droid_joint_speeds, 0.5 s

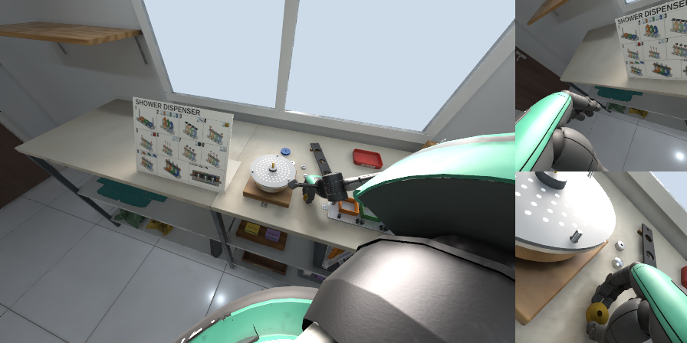R joints 65 98 -110 130 12 -55 107, 302 -414 15, 1 0 -100, 79 -61 0, 22, tips 15 28 124, 23 63 125, 6 65 125, -10 43 56, -22 41 51. L joints 89 66 -52 132 79 -101 60, 380 197 391, 0 0 -100, -100 0 0, 96, tips 15 12 123, 21 -106 124, 4 -106 125, -13 -107 122, -28 -104 102. Torso joints 356. Base. Head -32 45. Camera 81 -42 555, 58 -37 -72, -53 -85 2

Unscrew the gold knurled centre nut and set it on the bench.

[0.00, 0.01, 0.01, 0.01, 0.01, -0.01, -0.01, 0.76, -0.004, -0.040, 0.010, 0.003, 0.020, 0.007, 0.000, 0.022, 0.006, 0.000, 0.000, 0.000, 0.000, 0.000, 0.000, 0.00, 0.01, 0.00, 0.00, 0.00, 0.00, 0.00, 0.00, 0.000, 0.000, 0.000, 0.000, 0.000, 0.000, 0.000, 0.000, 0.000, 0.000, 0.000, 0.000, 0.000, 0.000, 0.000, 0.000, 0.000, 0.000, 0.000, 0.00, 0.00]
